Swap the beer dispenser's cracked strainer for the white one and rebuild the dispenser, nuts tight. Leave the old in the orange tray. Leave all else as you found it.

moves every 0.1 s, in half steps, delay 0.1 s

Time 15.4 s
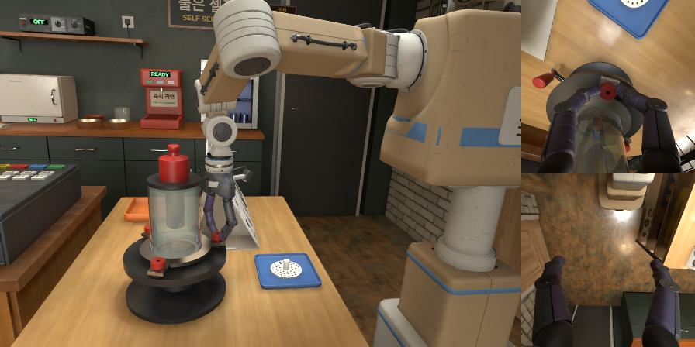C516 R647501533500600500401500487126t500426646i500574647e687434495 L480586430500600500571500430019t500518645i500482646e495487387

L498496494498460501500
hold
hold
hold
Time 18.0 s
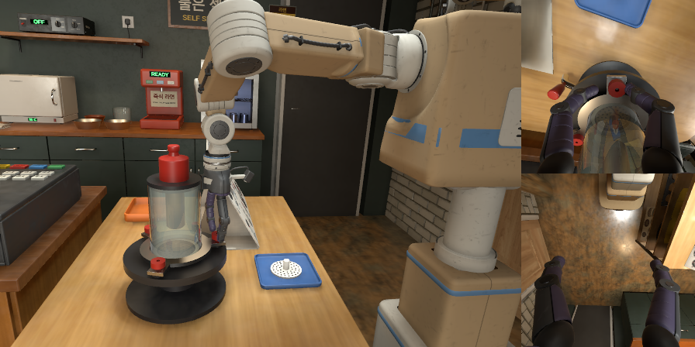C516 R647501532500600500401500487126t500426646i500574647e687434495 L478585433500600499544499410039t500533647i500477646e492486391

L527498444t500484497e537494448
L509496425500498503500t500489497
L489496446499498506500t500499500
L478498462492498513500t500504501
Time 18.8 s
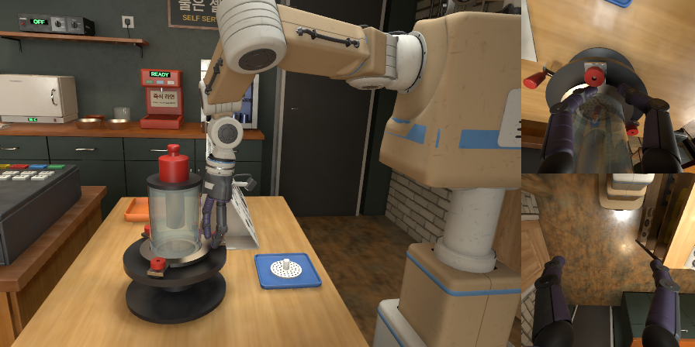C516 R647501532500600500401500487126t500426646i500574647e686434494 L476585425490599495545500411028t500523646i500478646e496484385

L513498547509500484500t500501500i500497501
L528496529509500489500
L533496533t500492499e494512509
L532498500t500488498e508506487
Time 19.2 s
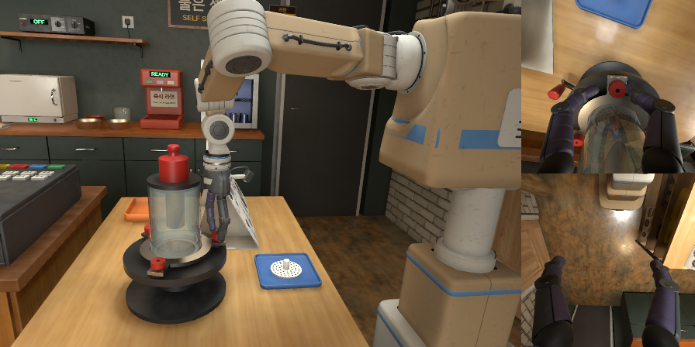C516 R647501532500600500401500487126t500426646i500574647e686434494 L478585433500600499544499410039t500533647i500478646e492485391

L526498443t500486497i500499500e537494448
L509498425500498503500t500490498
L489496449499498506500t500499500
L478498462492498513500t500504501
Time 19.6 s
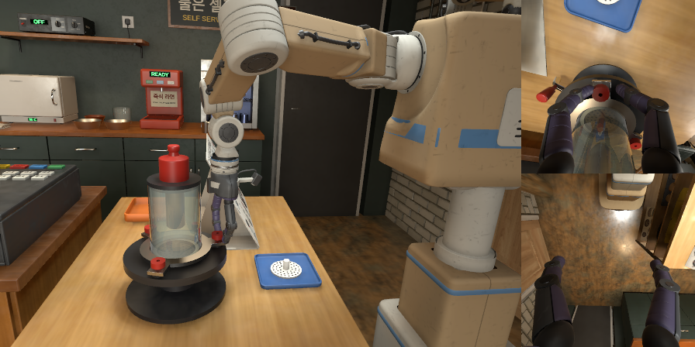C516 R647501533500600500401500487126t500426646i500574647e686434494 L481585426498600501545501410035t500519645i500467648e497485384

L478500464487500519500i500513498
L479498505491500511500i500516498
L478496562502500496500i500514497
L491496575507500485500i500503499
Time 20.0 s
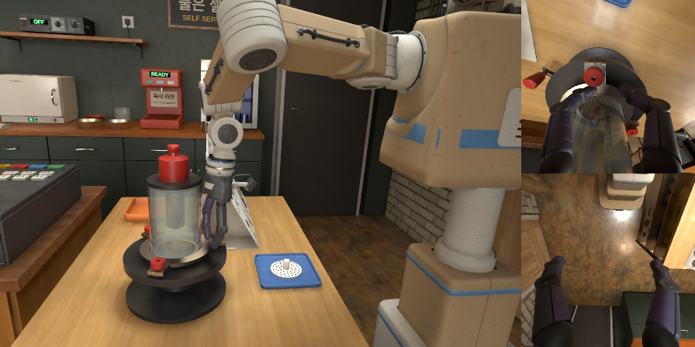C516 R647501532500600500401500487126t500426646i500574647e687434494 L476585425490599495545500411030t500524646i500478646e497484385

L513496547509500484500i500498500
L529496531509500489500i500496501
L536496534t500492499e494512509
L532498500t500488498e508506487
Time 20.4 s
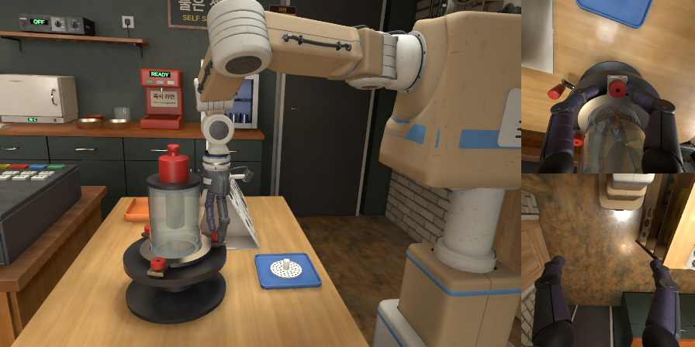C516 R647501532500600500401500487126t500426646i500574647e687434494 L478585433500600500545500410040t500534647i500478646e492485391

L525498441t500486497e537492448
L509498425500500503500t500491498e540490445
L489496449497500507500t500499500
L478498462492498513500t500503501
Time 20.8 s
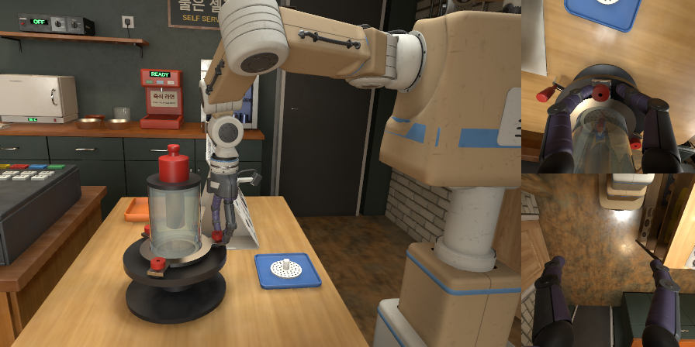C516 R647501533500600500401500487126t500426646i500574647e687434494 L481585426498600501544501410036t500520645i500467648e497485384

L478500464487498519500t500504501i500513498
L479498505491500511500i500516498
L479496564502500496500i500514497
L492496572507500485500t500501500i500503499
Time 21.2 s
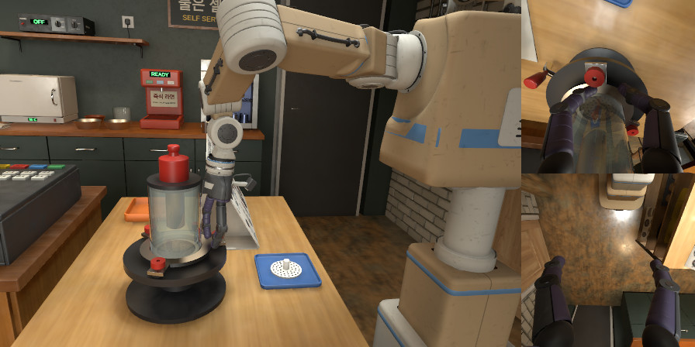C516 R647501532500600500401500487126t500426646i500574647e687434494 L476585425490599495545500410029t500523646i500478646e496484385

L514496544509500484500i500498500
L528496529508500490500i500496501
L534496535507500495500t500492499i500497501
L525496532t500488498
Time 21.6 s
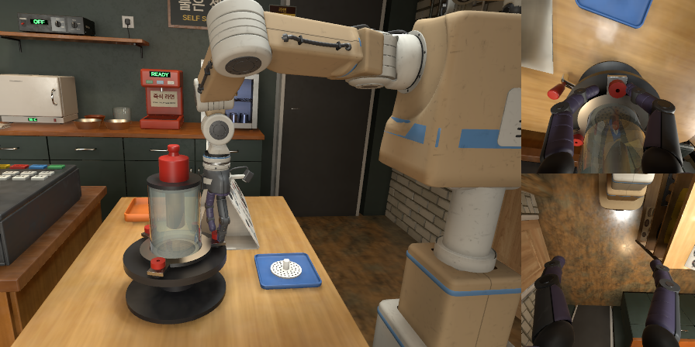C516 R647501532500600500401500487126t500426646i500574647e687434495 L478585433500600499545499411039t500534647i500478646e492485391

L508498519t500486497
Lt500488497
hold
L501496492
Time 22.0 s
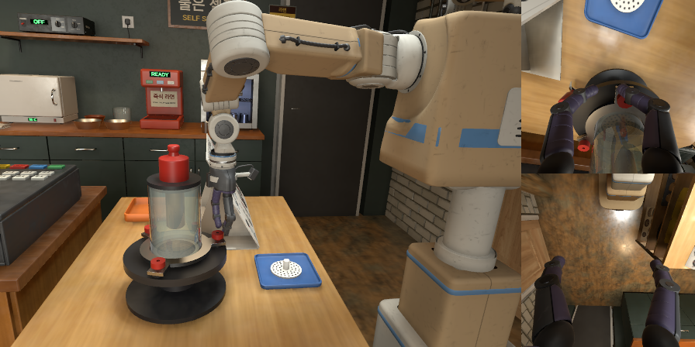C516 R647501533500600500401500487126t500426646i500574647e686434495 L480586438500600500545500411027t500520645i500477646e491486394

L510496461t500499500e518500470
L520496420t500502501e541494440
L510496413498500504500t500507502
L490498444497500507500t500507502
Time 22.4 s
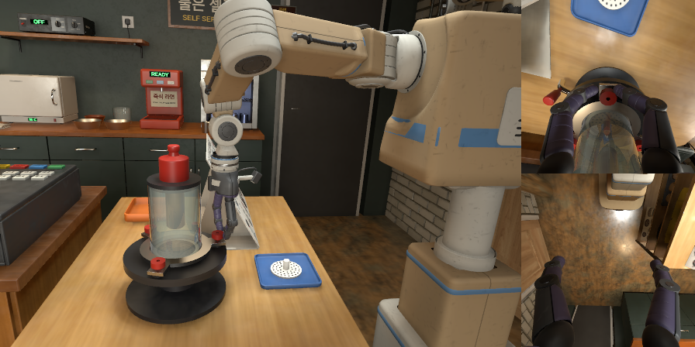C516 R647501533500600500401500487126t500426646i500574647e687434494 L483585428500600500545501411027t500518644i500475647e495486387

L476500463490500514500t500505501
L476500466485500520500i500514498
L480498502492500513500i500517497
L481496560502500496500i500515497
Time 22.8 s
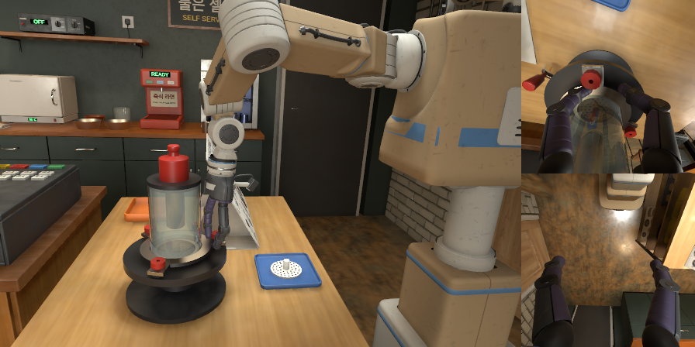C516 R646501533500600500401500487126t500426646i500574647e687434495 L477586422490599495544500410035t500524646i500472647e498484383

L492496572507498485500i500505499
L513496547507500483500i500498500e483512524
L529496531508500490500i500496501e496512505
L533496533t500491499
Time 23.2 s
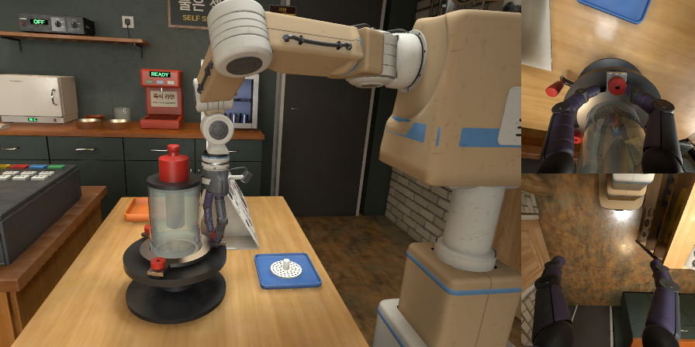C516 R646501532500600500401500487126t500426646i500574647e687434495 L477585432499600498545499411037t500533647i500479646e492486391

L530498498t500488498
L525498441502500499500t500487498
L509498423501500502500
L490496448499500506500t500501500
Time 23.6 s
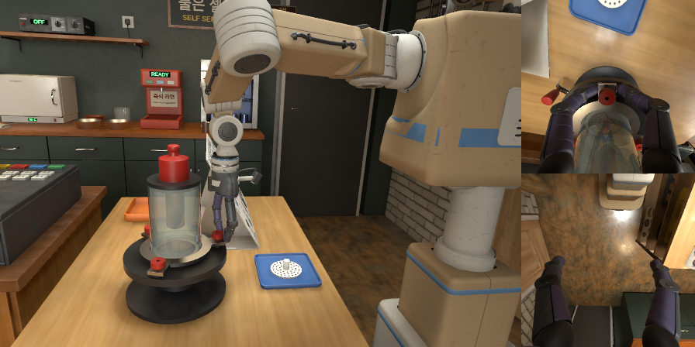C516 R647501533500600500401500487126t500426646i500574647e687434495 L482586428500600500545500411029t500521646i500475647e495485387

L478498462492500513500
L476500466488498521500t500504501i500514498e500502500
L477498502492498513500i500517497e483508521
L478496559500500497500t500501500i500516497e461516552
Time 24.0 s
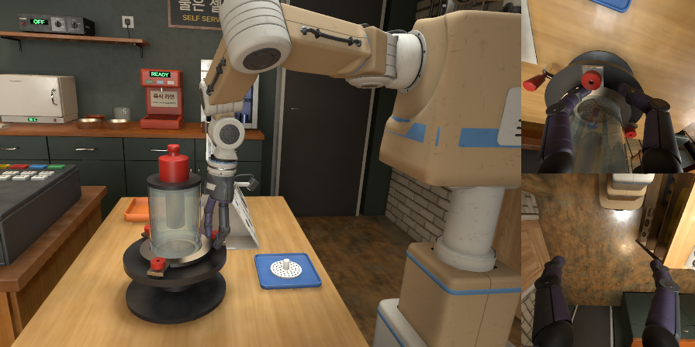C516 R647501533500600500401500487126t500426646i500574647e687434495 L477586422489599495545500411036t500524646i500471648e498484383

L493496573507500485500i500506499
L513496547507500483500i500498501
L529496531506500488500i500496501
L533496533505500497500t500491499i500496501
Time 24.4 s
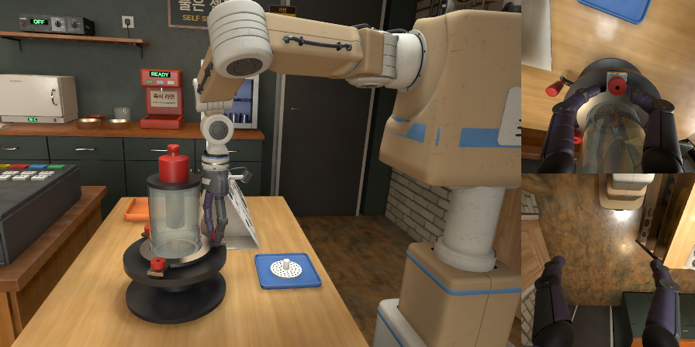C516 R646501532500600500401500487126t500426646i500574647e687434495 L477585432499600498545499411037t500533647i500480646e492486391

L532496514t500488498
L528498478503502500500t500487498
L514498461502534499500t500491498
L495496469502580499500t500500499e514490478
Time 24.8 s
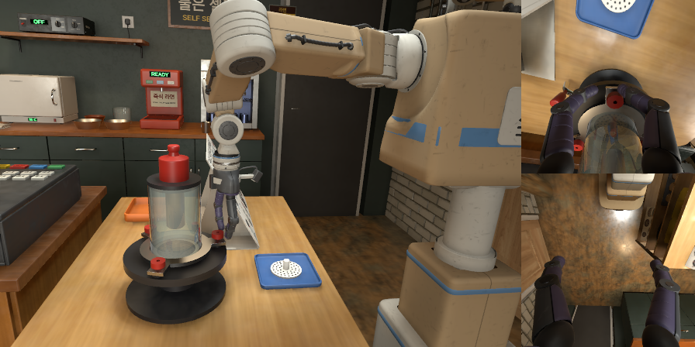C516 R647501533500600500401500487126t500426646i500574647e687434495 L483586433500600500542500409028t500521646i500477647e493486390

L482494481500606500500t500504501e504494495
L479494488500612500500
L487496492500584500500
L495496496501538502500
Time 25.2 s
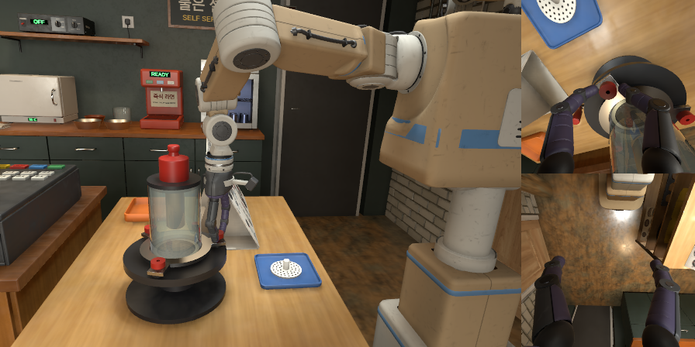C516 R647501532500600500401500487126t500426646i500574647e686434494 L479585429500600500470500405030t500524646i500477647e495484388

hold
hold
Lt500497500i500503500
Lt500494500i500506500
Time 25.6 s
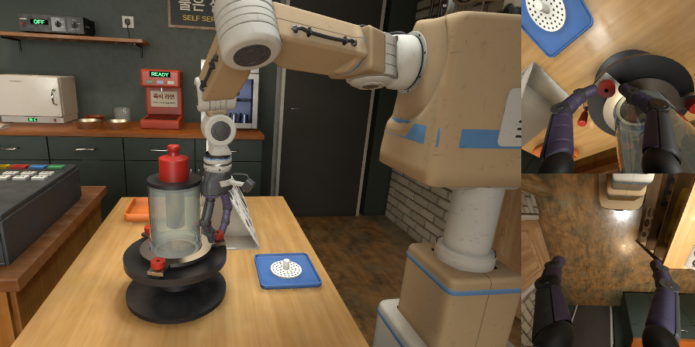C516 R647501532500600500401500487126t500426646i500574647e687434494 L479585429500600501461501408031t500524646i500477647e495483388

hold
Lt500494500i500500499
Lt500497500
Lt500495498i500510497
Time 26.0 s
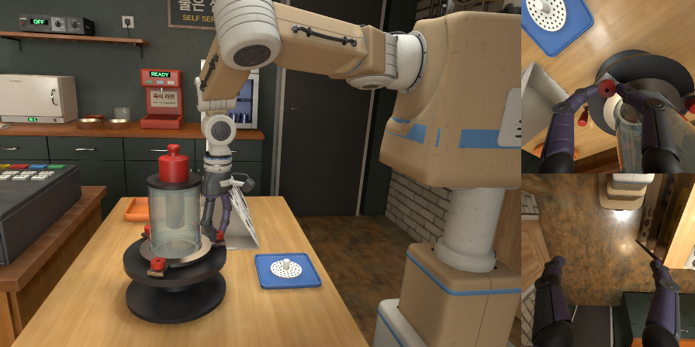C516 R647501533500600500401500487126t500426646i500574647e687434494 L479585429500600501462500408024t500518647i500478647e495483388

Lt500490496i500520494
Lt500486493i500527489
Li500525490
L504494499t500485493
L506490501497498500500
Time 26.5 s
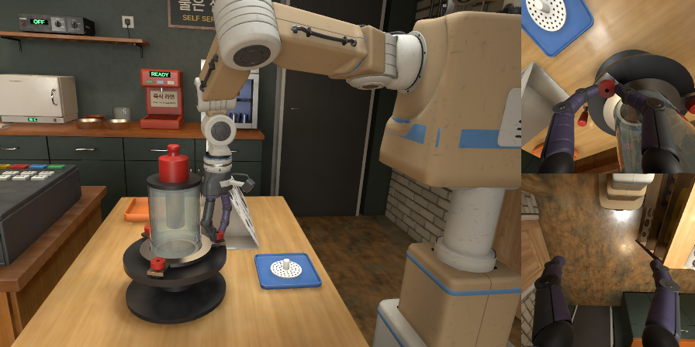C516 R647501533500600500401500487126t500426646i500574647e687434494 L479585429500600501462501408020t500517646i500480646e495483388

L506490501497470500500t500485494
L504490499500430500500
L504490499501406502500e504514492
L504490499500402500500
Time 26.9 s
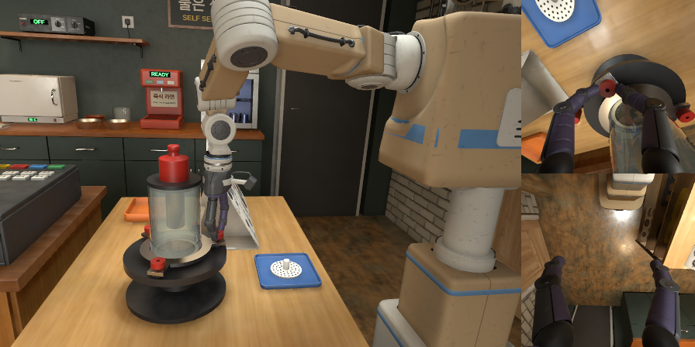C516 R647501533500600500401500487126t500426646i500574647e687434494 L479585429500600500486500401020t500518646i500481646e494483388

L504490499500400500500
L502492499500400500500
L502492499500400500500e503516493
L502490499500404500500
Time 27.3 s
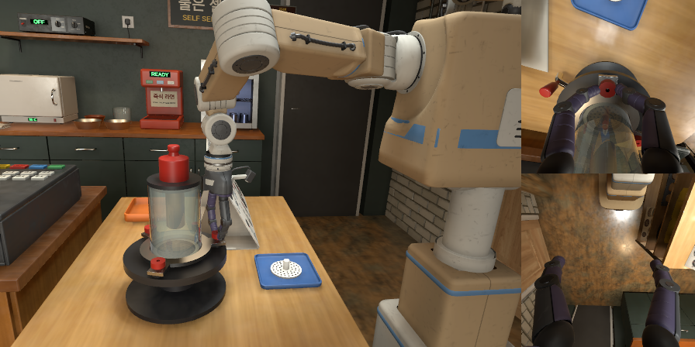C516 R647501533500600500401500487126t500426646i500574647e687434494 L479585429500600500556499417020t500518646i500481647e495485387

L503492498501430502500
L503498498500470500500
L502498499500492500500
hold
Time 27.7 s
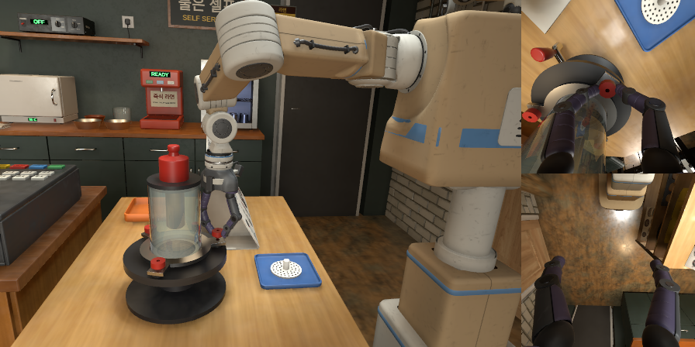C516 R647501533500600500401500487126t500426646i500574647e687434495 L479584429500600500588500453020t500518646i500481646e496487386

hold
L502484496
L500474500
L493476515
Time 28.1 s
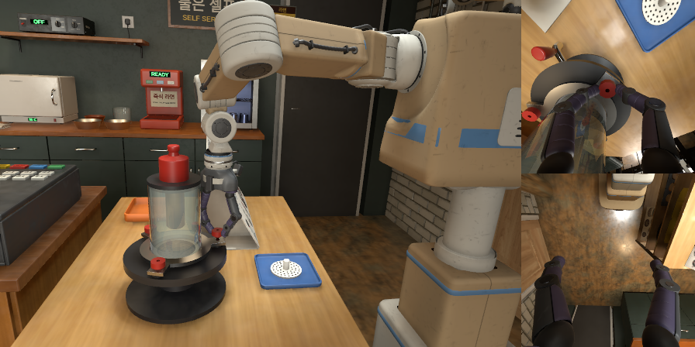C516 R647501533500600500401500487126t500426646i500574647e687434495 L479583429500600500588500453020t500518646i500481646e496487386

L485484530500502500500
L474494540e470488548
L469502543e468490552
L469508539e473502546
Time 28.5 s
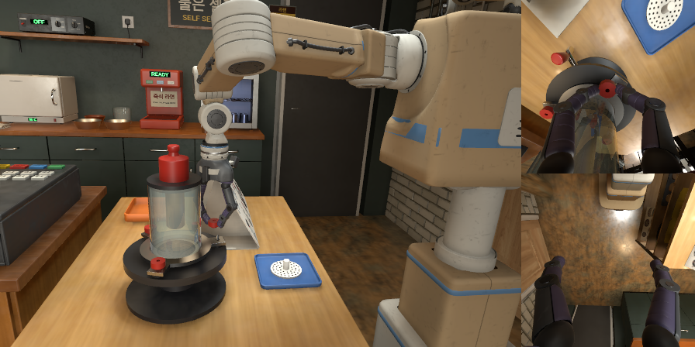C516 R647501533500600500401500487126t500426646i500574647e687434495 L475580435500600500588500453020t500518646i500481646e492485391

L472514530501502502500e480512538
L486528515
L497536502
L502530499
